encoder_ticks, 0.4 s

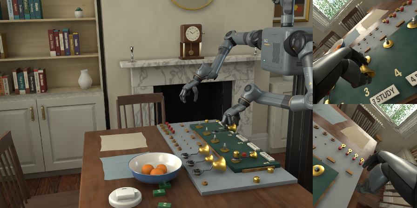R joints 36 91 -77 121 22 -33 80, 506 -323 182, -1 0 -100, 100 5 -1, 54, tips 17 11 123, 27 82 125, 6 82 125, -13 40 67. L joints 5 40 -66 123 -16 -78 78, 379 70 112, 0 0 -100, -100 -3 0, 32, tips 17 -24 123, 26 -73 125, 6 -74 125, -14 -43 56. Torso joints 763. Base. Camera 1011 1602 654, -14 -96 -24, -99 15 -3
2463,3088,1176,3424,2293,1668,2953,54,17,11,123,27,82,125,6,82,125,-13,40,67,2110,2501,1293,3446,1865,1159,2936,32,17,-24,123,26,-73,125,6,-74,125,-14,-43,56,763,0,0,2048

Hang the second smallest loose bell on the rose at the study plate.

2463,3088,1176,3425,2294,1668,2952,54,17,11,123,27,82,125,6,82,125,-13,40,66,2110,2506,1296,3434,1879,1183,2929,18,19,-45,117,25,-61,123,6,-63,122,-13,-43,56,763,0,0,2048
